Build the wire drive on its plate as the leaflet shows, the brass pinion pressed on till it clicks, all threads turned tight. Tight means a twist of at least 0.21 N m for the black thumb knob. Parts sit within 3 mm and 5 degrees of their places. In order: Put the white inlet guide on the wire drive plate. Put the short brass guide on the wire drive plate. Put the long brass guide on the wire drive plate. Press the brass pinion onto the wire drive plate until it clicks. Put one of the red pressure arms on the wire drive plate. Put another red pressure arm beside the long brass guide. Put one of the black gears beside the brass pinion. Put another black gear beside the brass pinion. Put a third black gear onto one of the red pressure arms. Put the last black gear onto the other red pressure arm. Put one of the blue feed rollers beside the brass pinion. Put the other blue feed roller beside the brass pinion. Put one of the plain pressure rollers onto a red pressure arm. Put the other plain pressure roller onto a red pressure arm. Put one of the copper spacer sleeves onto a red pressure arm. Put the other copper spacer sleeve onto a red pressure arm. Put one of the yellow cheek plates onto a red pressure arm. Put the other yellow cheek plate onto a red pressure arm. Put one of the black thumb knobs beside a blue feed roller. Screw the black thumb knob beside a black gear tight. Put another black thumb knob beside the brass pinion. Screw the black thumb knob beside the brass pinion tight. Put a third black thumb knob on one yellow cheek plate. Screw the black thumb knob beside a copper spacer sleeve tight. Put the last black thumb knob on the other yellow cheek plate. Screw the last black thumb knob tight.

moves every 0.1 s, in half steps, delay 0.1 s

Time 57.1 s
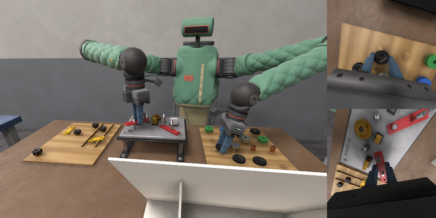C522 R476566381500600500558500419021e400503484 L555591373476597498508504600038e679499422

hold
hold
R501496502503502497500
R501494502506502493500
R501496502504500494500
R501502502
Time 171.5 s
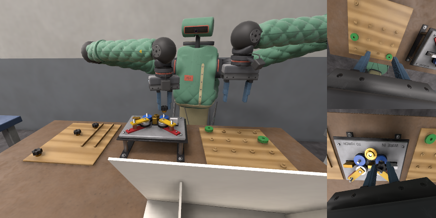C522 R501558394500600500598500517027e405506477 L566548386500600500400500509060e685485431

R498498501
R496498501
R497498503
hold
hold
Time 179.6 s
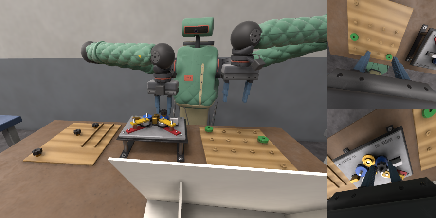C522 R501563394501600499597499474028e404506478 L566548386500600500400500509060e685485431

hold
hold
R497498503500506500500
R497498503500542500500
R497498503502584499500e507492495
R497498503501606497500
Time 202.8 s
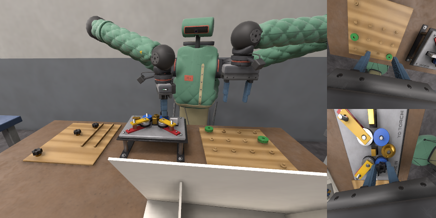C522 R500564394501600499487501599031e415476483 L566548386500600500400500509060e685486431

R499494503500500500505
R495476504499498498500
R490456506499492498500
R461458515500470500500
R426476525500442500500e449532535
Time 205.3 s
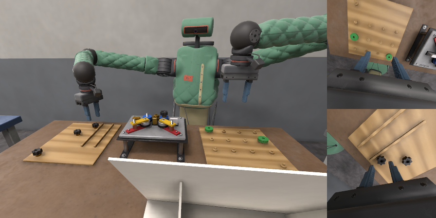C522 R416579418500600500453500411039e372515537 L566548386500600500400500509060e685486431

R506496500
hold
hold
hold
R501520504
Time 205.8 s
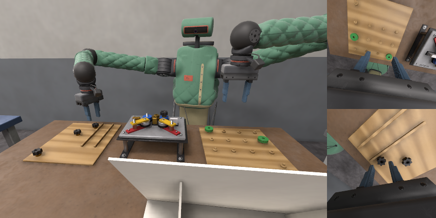C522 R416579418500600500453500412039e372515537 L566548386500600500400500509060e685486431

R500542504
R499548503e502508484
R500536500500500500500
R503518501
hold
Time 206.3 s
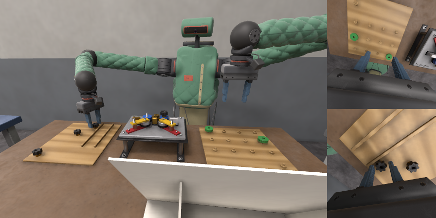C522 R416590418500600500453500412039e372518536 L566548386500600500400500509060e685486431

R503496503
R503496503500500500461
hold
hold
hold
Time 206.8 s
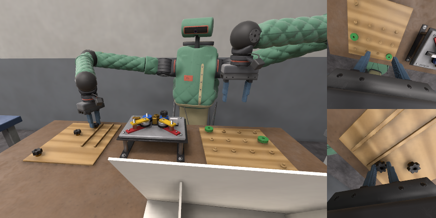C522 R416589418500600500453500412027e372518536 L566548386500600500400500509060e685486431

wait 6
R503470501
R503444501500498500500
R505424502500486500500
R513416499500472500500e509474484
R537416490500448500500e515466466
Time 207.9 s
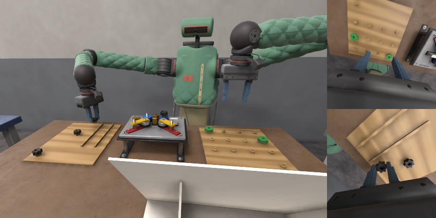C522 R416578418501600500460500408027e372514537 L566548386500600500400500509060e685486431

R563420480500424500500e520466447
R586434473501412502500e526468430
R599446467500408500500e531468421
R605458467500406500500e535474415
R608464468500406500500e539476414
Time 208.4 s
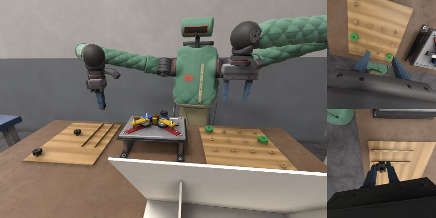C522 R433561412500600500524500403027e377507525 L566548386500600500400500509060e685486431

R610470467500406500500e542482410
R613476464499404498500e546484409
R615482463499406498500e549488407
R613486466499406498500e552494409
R606494469498412501500e554500412
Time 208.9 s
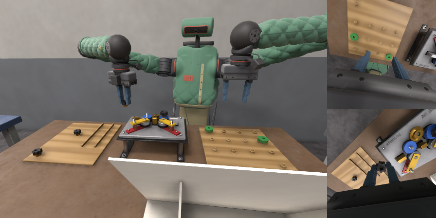C522 R463555402500600501591500458027e388500504 L566548386500600500400500509060e685486431

R596502471498420501500e551506417
R562514482499448498500e534514444
R531524492499470498500
R508518499
hold
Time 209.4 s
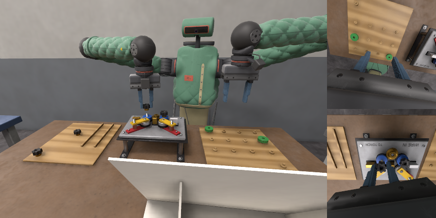C522 R483558395500600500599500517027e397502489 L566548386500600500400500509060e685486431

R499498503500500500500
hold
R501498502500498500500
R499498503503490501500
R499498503504480500500
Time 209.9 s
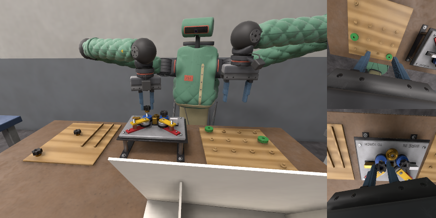C522 R483559395500600500598500519027e397502488 L566548386500600500400500509060e685486431

R499500503504476500500
R499502503502476499500
R501504502500476500500
R501506502498476501500e506508489
R501508502500480500500
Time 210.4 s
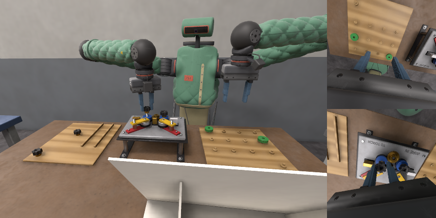C522 R483560395499600503592500540027e397504487 L566548386500600500400500509060e685486431

R501508502500482500500
R501508502500484500500
R501504502
hold
hold
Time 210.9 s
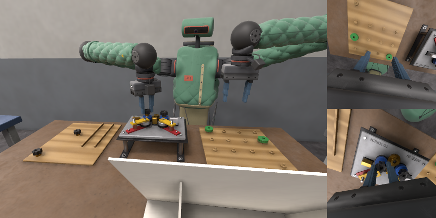C522 R483562395499600502586500551027e397505487 L566548386500600500400500509060e685486431

R501498502498546501500e507498491
R499498503499592503500e509486494
R499498503499610503500
R500498504500612504500e510484494
R501498504500612504500
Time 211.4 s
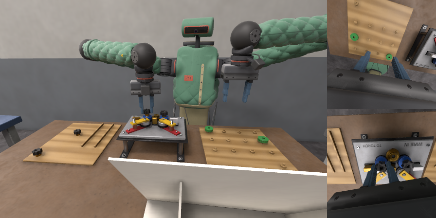C522 R483562395500600502600500500027e398503488 L566548386500600500400500509060e685486431

R501498504500612504500e515480490
R501498504500612504500
R501498504500612504500e516476492
R501498504501612504500
R501498504501612504500e517478489
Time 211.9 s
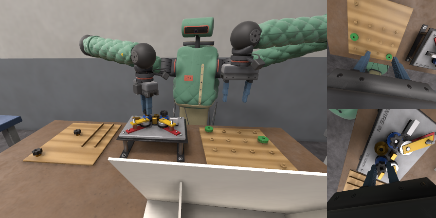C522 R483562395500600501540501408027e399495489 L566548386500600500400500509060e685486431

R501498504501610504500
R501498504501612504500e520476490
R501498502501612502500
R501498502499612503500e520476490
R501498502499610503500
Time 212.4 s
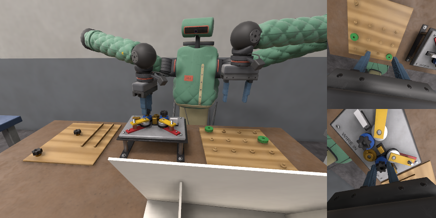C522 R483562396499600502449502414027e402489490 L566548386500600500400500509060e685486431

R501498502499612503500e522470491
R501498502500610504500
R501498502500610504500e524470490
R501498502498610505500
R501498502498612505500e529468491
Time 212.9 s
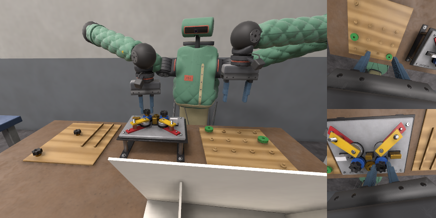C522 R483563396500600503401500511027e406478491 L566548386500600500400500509060e685485431

R501496502500610504500
R501496502500612504500e534464489
R501496502500618504500e539458489
R501496502500616504500e542458488
R501496502500618504500
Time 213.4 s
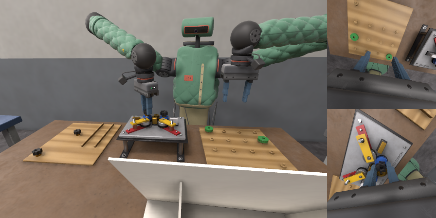C522 R483563396500600502451498587027e412469493 L566548386500600500400500509060e685485431

R501496502500618504500e547458488
R499496503500608504500
R499496503501570502500e535476486
R499496503500526500500
hold
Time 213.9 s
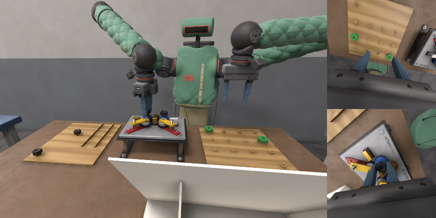C522 R483563395499600502545498589027e421457494 L566548386500600500400500509060e685486431

hold
hold
hold
hold
R497496503
hold
hold
R499498503
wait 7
R499498503500500500511
hold
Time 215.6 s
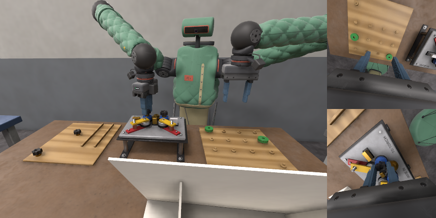C522 R483563395499600502545498589027e421457494 L566548386500600500400500509060e685485431

hold
hold
R499496503500488500500
R499496503500448500500
R497498503500408500500e471550481
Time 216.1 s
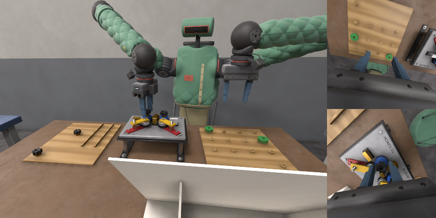C522 R483563395499600502542498591038e421458494 L566548386500600500400500509060e685485431

R497500503501386497500e467556481
R497498503501384497500
R499498503501386497500e470556479
R501498502501388497500e479550480
R501498502501386497500e482548481
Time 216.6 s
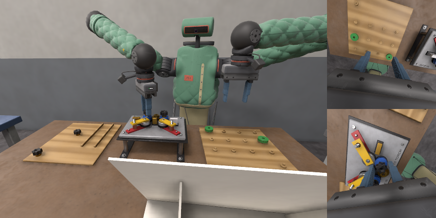C522 R483563396499600502448498585038e411470493 L566548386500600500400500509060e685485431

R499498503501384497500
R501498502501384497500e484548481
R499498503501384497500
R501496502502386499500e490540480
R501498504502386499500e493538481
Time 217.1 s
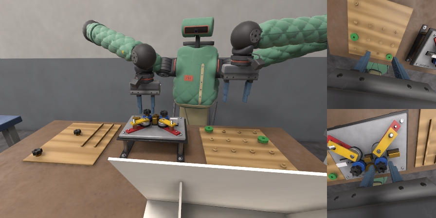C522 R483563395499600502400499494038e405481491 L566548386500600500400500509060e685486431

R501498504501384497500e492538484
R499498503503386497500
R501496502501386497500e495536483
R501498502501390497500
R499498503501392497500e496532484
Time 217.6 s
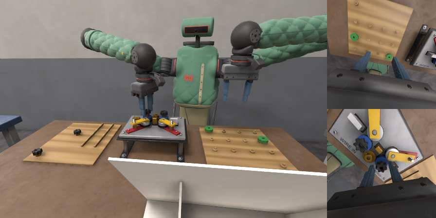C522 R483563396499600502466502406038e401491490 L566548386500600500400500509060e685486431

R499498503501392497500
R501498502499390498500e499528486
R501498502501392497500
R501496502501392497500e500530485
R501498502501394497462
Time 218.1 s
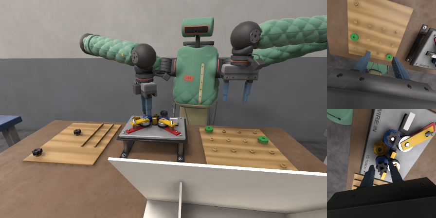C522 R483563396499600503562503422038e399498488 L566548386500600500400500509060e685486431

R501496502499422498500e503520486
R501498502500466500500
hold
hold
R498498505500532500500
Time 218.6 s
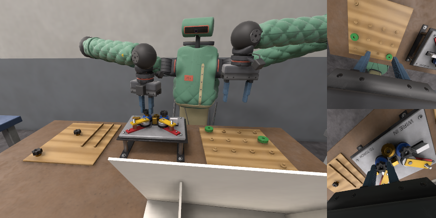C522 R483563395499600502590502457028e398500488 L566548386500600500400500509060e685485431

R498498505499578503500e510492492
R498498505499604503500
R500498504499608503500e512482493
R500498504500614504500
R500498504500614504500e518474491
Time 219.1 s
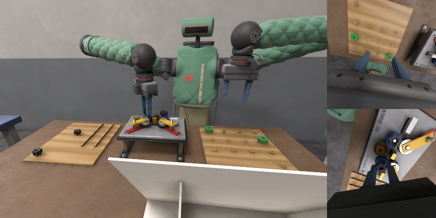C522 R483563395500600502545502411028e399496489 L566548386500600500400500509060e685485431

R499498503501616502500
R499498503501618502500e518476491
R497498503500618504500
R499498503500614504500e520472492
R499498503499616503500
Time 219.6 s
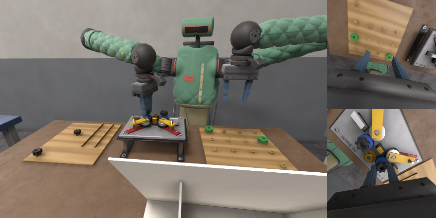C522 R483563396499600502435501424028e402487490 L566548386500600500400500509060e685485431

R499498503499614503500e520474492
R499498503500614504500e525466492
R499498503500616504500
R497498503500616504500e527468492
R497498503500614504500
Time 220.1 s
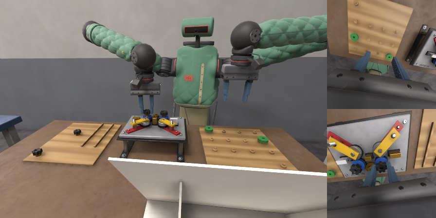C522 R483563396500600502401500510028e405480491 L566548386500600500400500509060e685486431

R497498503500612506500e532464489
R497498503500614506500
R497498503500616506500e539460489
R497498503500616506500e543456489
R497498503500620504500e545456489
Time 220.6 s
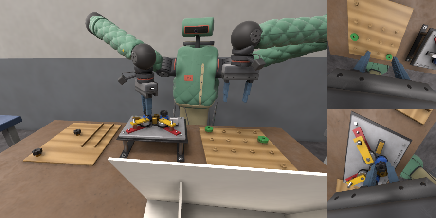C522 R483563395500600502471498596028e414466493 L566548386500600500400500509060e685486431

R497498503501620504500e547456488
R497498503501618504500
R497498503500588504500e542470488
R497498503499542503500
hold
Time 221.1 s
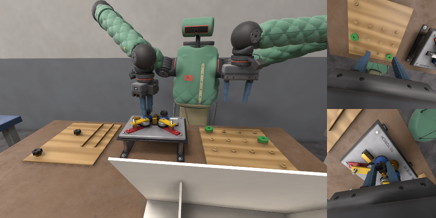C522 R483563395499600502558499581028e422457494 L566548386500600500400500509060e685485431

hold
R497498503501500502511
hold
hold
hold
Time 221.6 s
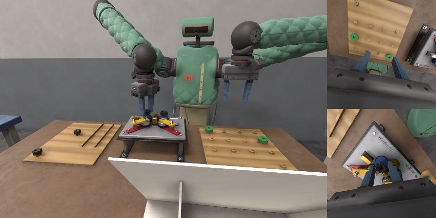C522 R483563395499600503562499578039e423456494 L566548386500600500400500509060e685485431

hold
R499496503499468498500
R499496503501420497500e470544484
R497498503501390497500
R499500503501380497500e464560480
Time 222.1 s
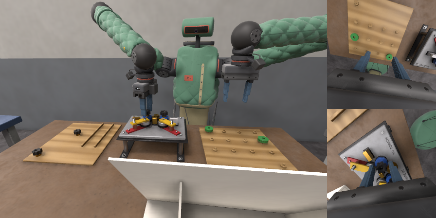C522 R483563396499600502516498599039e417462493 L566548386500600500400500509060e685485431

R499498503501384497500
R501496502501384497500e473554481
R501498502501384497500
R501498502501386497500e479550480
R499498503501388497500e484544482
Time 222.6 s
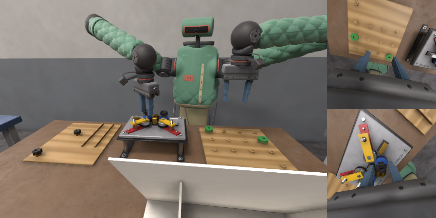C522 R483563396499600502421498561039e408475492 L566548386500600500400500509060e685485431

R501496502501388497500
R500498504501388497500e486544482
R499498503501388497500
R501498502501386497500e493540481
R501498502502386499500
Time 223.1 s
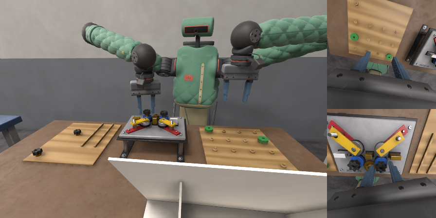C522 R483563396499600502404500470039e404483491 L566548386500600500400500509060e685485431

R501496502502388499500e493536483
R501498502501386497500e495534483
R501498502501386497500
R500498504501386497500e496536484
R499498503501386497500
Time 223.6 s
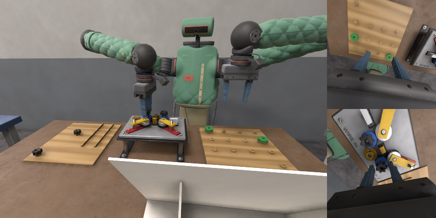C522 R483563396499600502490502401039e400492489 L566548386500600500400500509060e685486431

R501498502501386497500e498532484
R501498502501386497500
R501496502501390497500e500528485
R499498503501390497462
R501496502499418498500e503520486
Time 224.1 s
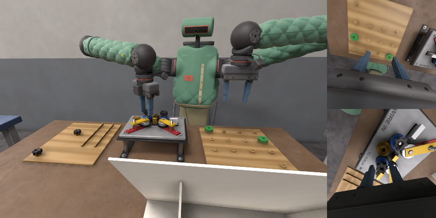C522 R483563396499600502582502442039e398500488 L566548386500600500400500509060e685486431

R501498502500464500500
hold
hold
R497496503500530500500
R497496503499574503500e510492492
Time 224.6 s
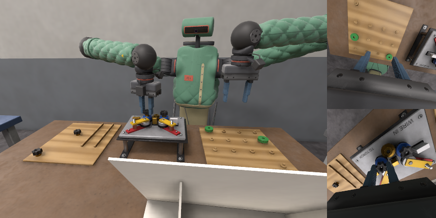C522 R483563395499600502586502449027e398500488 L566548386500600500400500509060e685485431

R497496503500602504500
R499496503500612504500e514480492
R497496503500612504500e516474492
R497496503500612504500
R497496503500614504500e518476491
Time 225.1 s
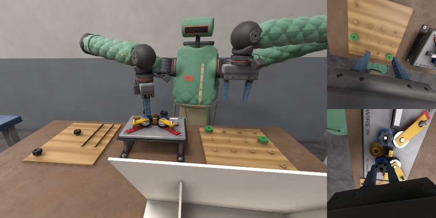C522 R483563395500600502505502400027e399494489 L566548386500600500400500509060e685485431

R497496503501616504500
R499496503501618504500e522472489
R497496503501616504500
R499496503500614504500e520472492
R497496503500616504500e524468490
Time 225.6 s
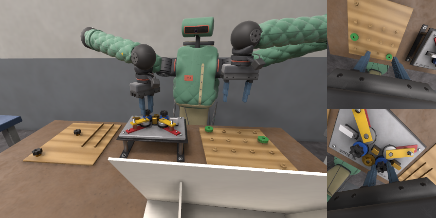C522 R483563396500600502415501447027e402486490 L566548386500600500400500509060e685485431

R497496503500616504500
R497496503500614504500e524470490
R497496503500616504500
R497496503500618504500e531464490
R497496503500616504500
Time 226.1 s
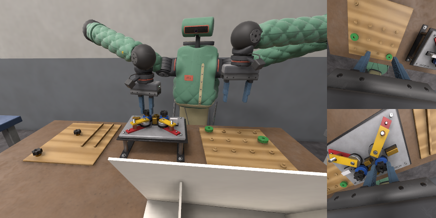C522 R483563396500600502408500540027e406479491 L566548386500600500400500509060e685485431

R497496503500614506500e537460490
R497496503500614506500
R497496503500616506500e542458488
R497496503502614506500e547456488
R497496503502614506500
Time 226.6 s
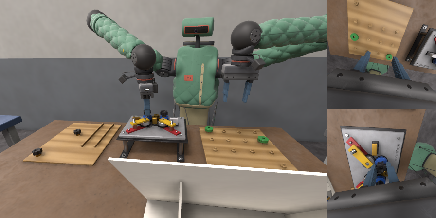C522 R483563395500600502501498600027e415465493 L566548386500600500400500509060e685485431

R497496503501620504500e551454488
R497496503501596504500
R497496503501554504500
hold
hold
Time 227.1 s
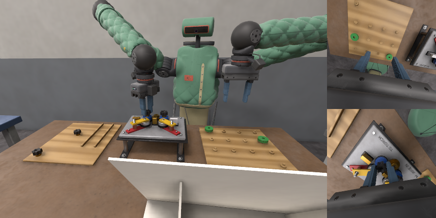C522 R483563395499600502563499578027e422457494 L566548386500600500400500509060e685485431

hold
R497496503500500500511
hold
hold
hold
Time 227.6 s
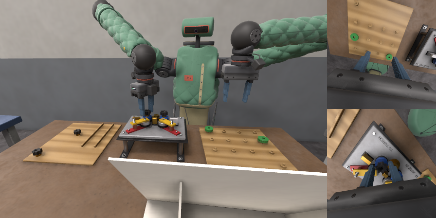C522 R483563396499600502563499578038e422456494 L566548386500600500400500509060e685485431

R499498503500480500500e488528481
R501498502500436500500e457566478
R499498503502404499500
R497500503501392497500
R499496503501390497500e472554483
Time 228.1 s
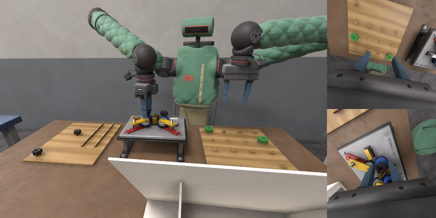C522 R483563395499600502507498600038e412468493 L566548386500600500400500509060e685485431

R500498504501390497500e480548482
R501496502501392497500
R501498502501388497500e484546481
R499498503501390497500
R501498502501390497500e488542481
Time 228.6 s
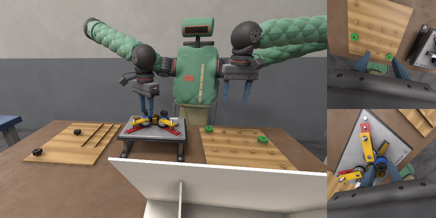C522 R483563396499600502418498557038e406479491 L566548386500600500400500509060e685485431

R501498502501390497500
R501498502501390497500e493538481
R499498503502390499500
R501496502502390499500e495536483
R501498504501390497500
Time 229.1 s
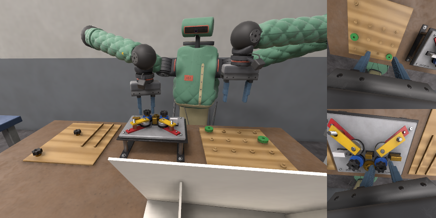C522 R483563396499600502405499469038e403486490 L566548386500600500400500509060e685485431

R501498502501390497500e494534485
R499498503501392497500
R501496502501392497500e498532484
R499498503501390497500e499530486
R501496502501390497500
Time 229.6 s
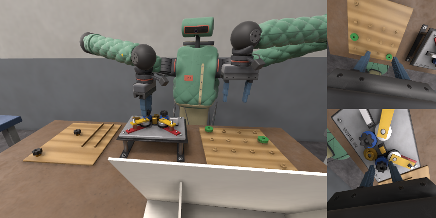C522 R483563396499600502488502401038e399495489 L566548386500600500400500509060e685485431

R501498502501390497500e499530486
R501500502501390497500
R501496502499392498500e499526487
R501498502499392498500
R500496504502412499462e503520486
